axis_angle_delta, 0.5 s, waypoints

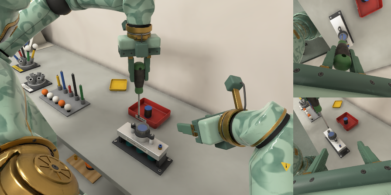R 445 -254 270, 26 76 -60, 95 -31 2, 75. L 440 -37 307, -1 -6 -100, 88 -47 2, 32. Base. Camera 80 -455 614, 57 60 -57, 75 -66 5

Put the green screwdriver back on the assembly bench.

right position: 6.4 2.4 1.1; rotation: 0.84 -0.48 0.27 22.1
left position: 7.4 -4.3 -0.4; rotation: -0.92 0.08 0.37 22.7; gripper: 2.2
base: 0.0 0.0 0.0
